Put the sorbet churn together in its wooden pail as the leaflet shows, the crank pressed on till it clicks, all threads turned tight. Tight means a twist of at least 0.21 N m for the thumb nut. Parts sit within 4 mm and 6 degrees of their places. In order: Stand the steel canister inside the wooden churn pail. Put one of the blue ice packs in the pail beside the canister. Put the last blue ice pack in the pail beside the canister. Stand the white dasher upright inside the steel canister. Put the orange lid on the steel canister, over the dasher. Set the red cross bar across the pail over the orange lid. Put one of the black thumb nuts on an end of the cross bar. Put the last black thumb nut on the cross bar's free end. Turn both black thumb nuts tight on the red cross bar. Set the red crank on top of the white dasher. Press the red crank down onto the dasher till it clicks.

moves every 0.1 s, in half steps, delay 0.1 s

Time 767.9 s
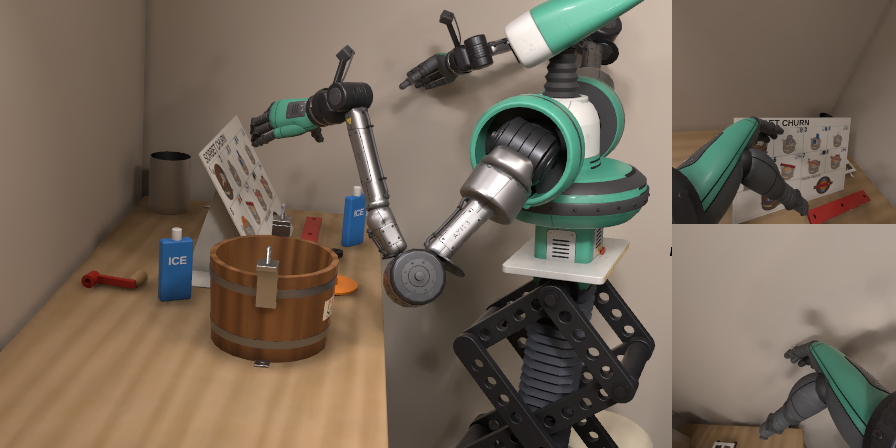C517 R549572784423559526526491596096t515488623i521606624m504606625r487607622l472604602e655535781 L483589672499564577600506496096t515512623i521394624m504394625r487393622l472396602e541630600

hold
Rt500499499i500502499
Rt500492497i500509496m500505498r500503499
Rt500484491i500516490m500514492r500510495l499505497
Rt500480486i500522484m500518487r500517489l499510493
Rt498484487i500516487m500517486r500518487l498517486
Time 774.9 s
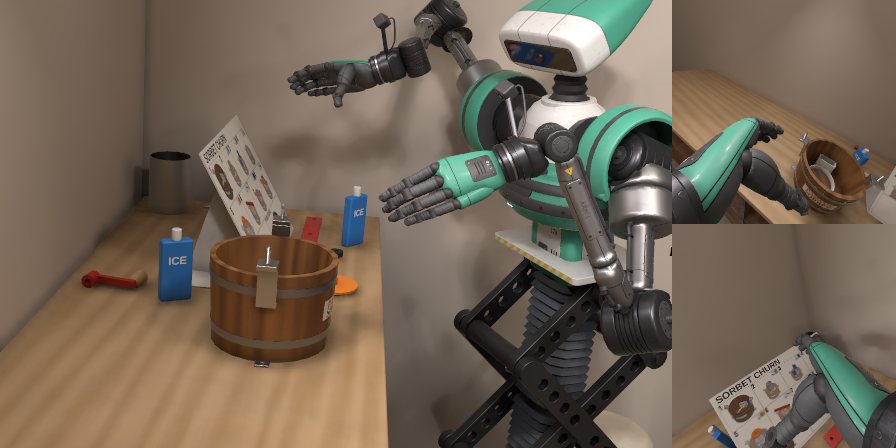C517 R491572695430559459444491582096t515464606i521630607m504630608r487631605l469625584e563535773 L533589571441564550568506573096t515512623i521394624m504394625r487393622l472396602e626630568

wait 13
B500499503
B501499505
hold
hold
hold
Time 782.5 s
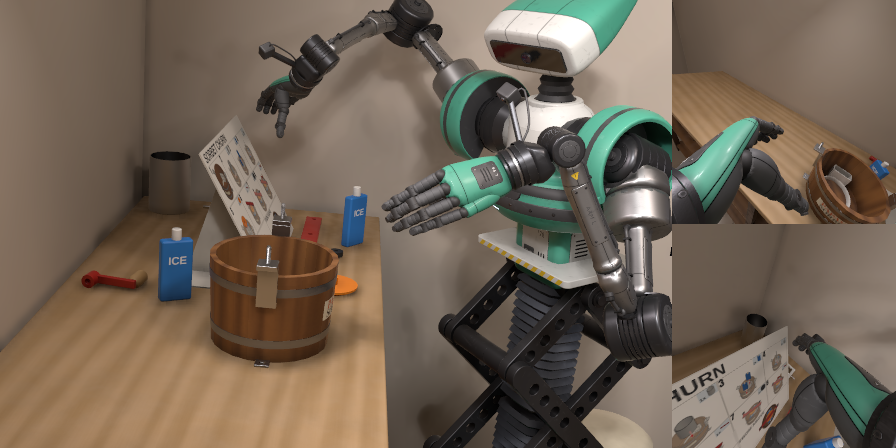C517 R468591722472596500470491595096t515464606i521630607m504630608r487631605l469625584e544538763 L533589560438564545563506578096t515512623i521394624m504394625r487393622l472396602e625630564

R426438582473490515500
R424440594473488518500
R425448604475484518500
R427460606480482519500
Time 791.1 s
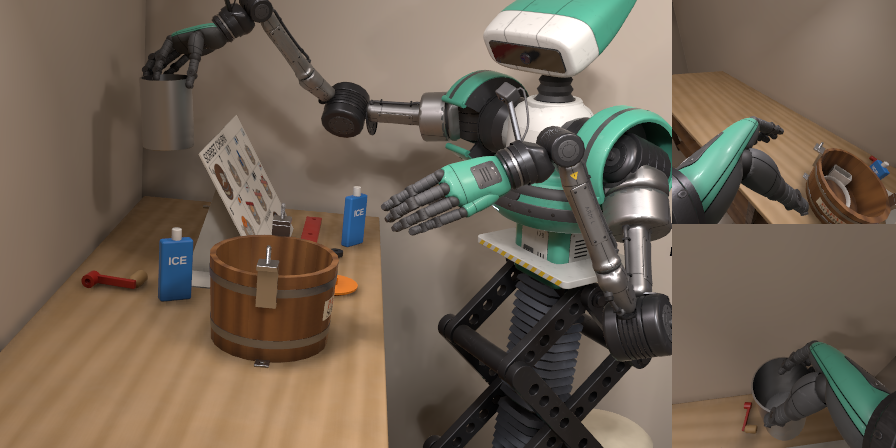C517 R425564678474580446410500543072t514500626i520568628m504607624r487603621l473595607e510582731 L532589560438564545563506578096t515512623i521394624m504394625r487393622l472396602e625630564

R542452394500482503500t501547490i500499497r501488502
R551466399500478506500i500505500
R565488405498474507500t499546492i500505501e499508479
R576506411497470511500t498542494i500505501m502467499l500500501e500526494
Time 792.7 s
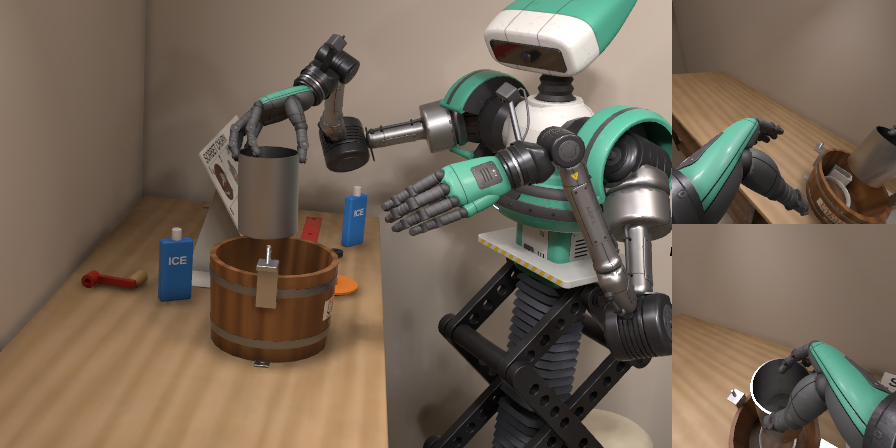C517 R479585607503578438401495488076t514498624i520573625m504605625r487600622l472587610e512599709 L532589560438564545563506578096t515512623i521394624m504394625r487393622l472396602e625630564

R515538483500498497500t500530499i500502500
R509538492m501469498
R506540497t500533499i501500500l499500500
R503542500t501535498i500498500m501468498
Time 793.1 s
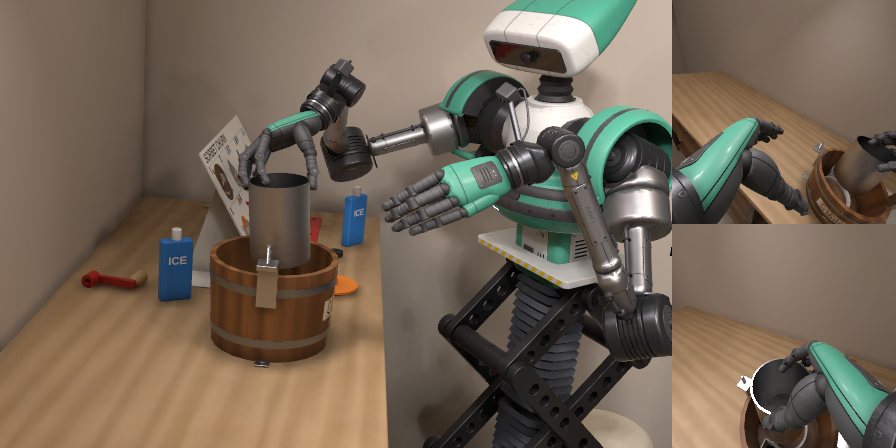C517 R483595602506578438401497486077t514497624i520575625m504604625r487600622l473588610e514605708 L532589560438564545563506578096t515512623i521394624m504394625r487393622l472396602e625630564

R501546501t501537498l500499500
R500544503
R501542501t500534498m502470498
R501538501i500501500m502471499l500499500
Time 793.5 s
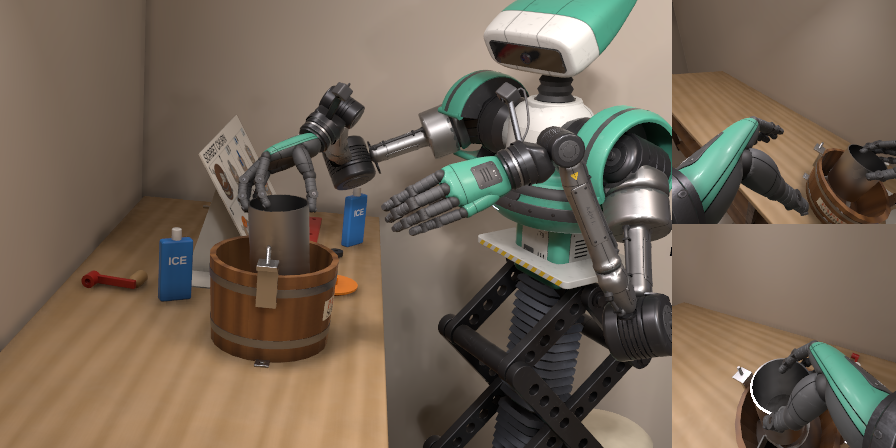C517 R483604602506578438401497487076t514497624i520573625m503604625r487600622l472587610e515609710 L532589560438564545563506578096t515512623i521394624m504394625r487393622l472396602e625630564

R501528501t500532499i500502500m502472499e504508510
Rt500531499
Rt500530499m501469498l500499500
R501496501t500533499
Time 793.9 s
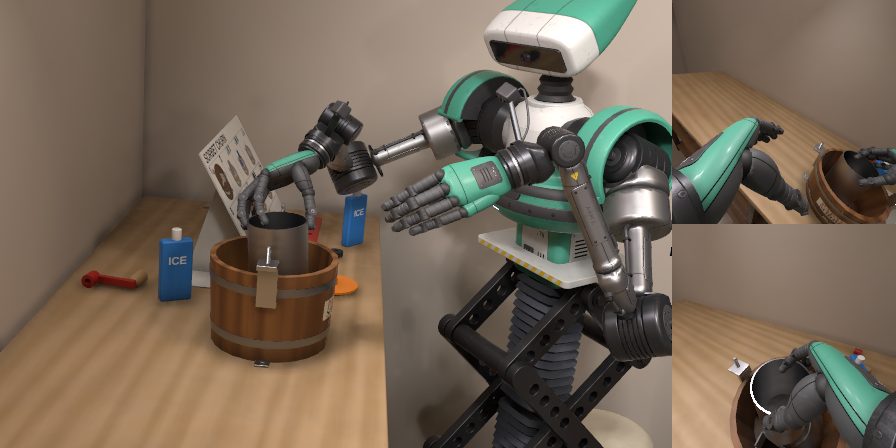C517 R483610602506578438401497487077t514497624i520575625m504604625r487600622l472586609e516611712 L532589560438564545563506578096t515512623i521394624m504394625r487393622l472396602e625630564

Rt500535498i500498500m501468498
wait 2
Rt500534498m501470498
Rt500533499i500501500m501473499
Rt500531499i500502500
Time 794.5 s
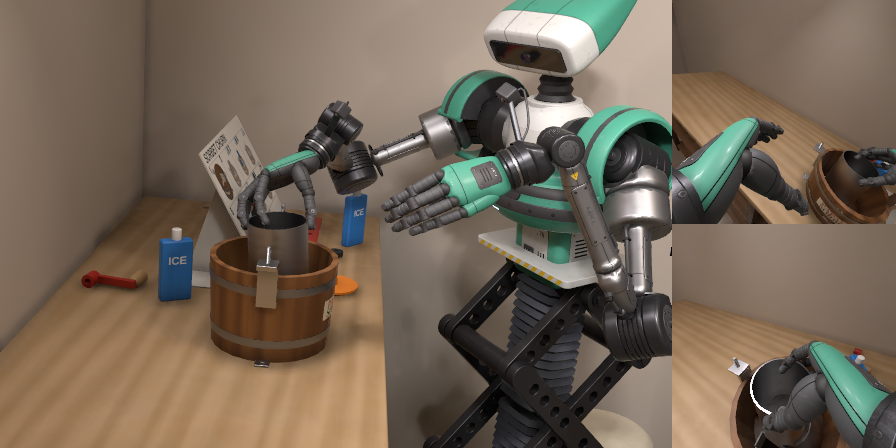C517 R483610602506578438401497487077t514497624i520574625m503604625r487600622l472586609e516611712 L532589560438564545563506578096t515512623i521394624m504394625r487393622l472396602e625630564

Rt500530499i500503500m502471499
Rm502469498
Rt500532499i500499500l500499500
Rt500536498i500497500m501468498
R501496501t500538497i500496500m501467498r501493501
hold
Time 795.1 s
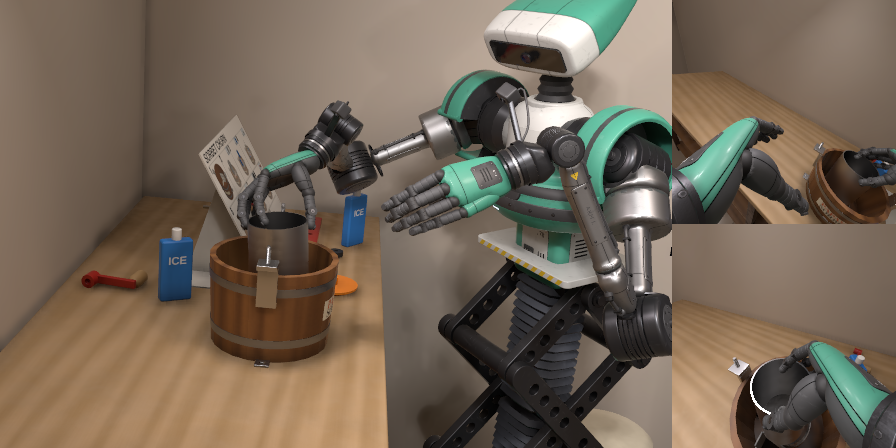C517 R483610602506578438401497487076t515497624i520573625m504604625r487600622l472586609e516611712 L532589560438564545563506578096t515512623i521394624m504394625r487393622l472396602e625630564

Rt500535498i500500499m501472499
Rt500532499i500503500m501473499
Rt500529499i500504500r501494501l501500500
Rt500531499m502469498
R500494506500500506500t500533498i500499500m502468498
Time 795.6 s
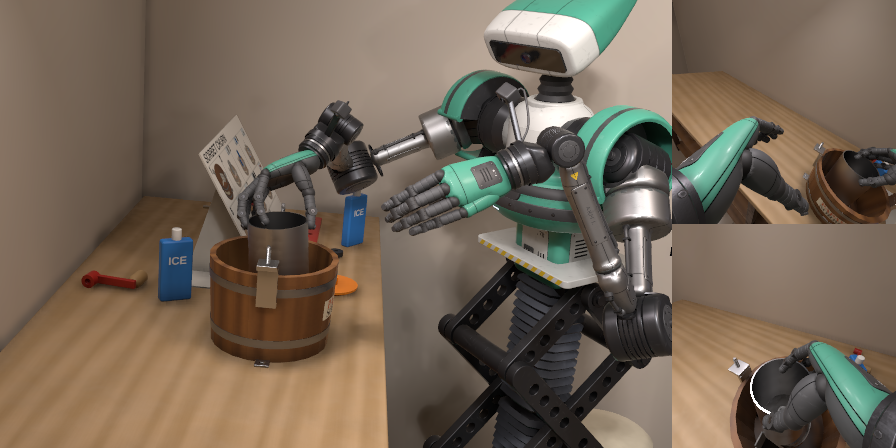C517 R483610602506578438401497487077t515497624i520575625m503604625r487600622l472586609e516611712 L532589560438564545563506578096t515512623i521394624m504394625r487393622l472396602e625630564

R501492510498500510500t500537498i500497500r501493501l500499500
R501492513497500511500t500539497i500496500m501467498
R503492511498500510500t500538497
R500494508t499536498i501500500m501471499
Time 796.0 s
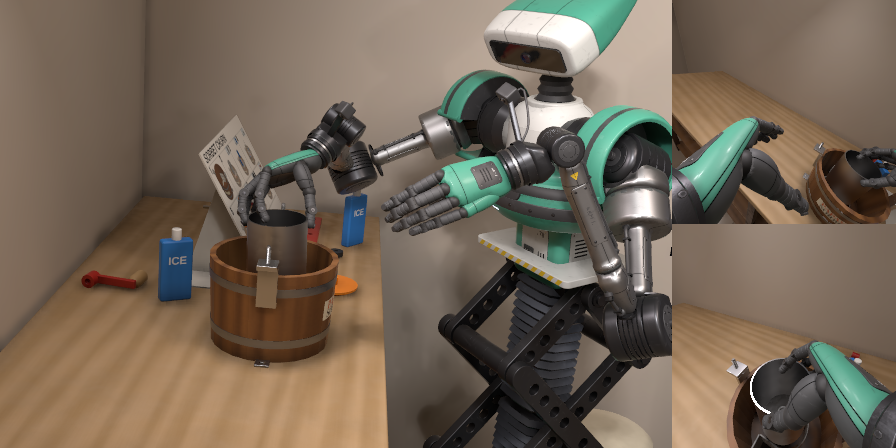C517 R483609603502578438401492487076t515498624i520572625m504604625r488600622l472586609e516612714 L532589560438564545563506578096t515512623i521394624m504394625r487393622l472396602e625630564

R500496503500500503500t499533498i500503500m502472499
Rt499530499i500504500m502473499r501494501
Rt499529499i500504500
Rt499531499i500501500m501469498
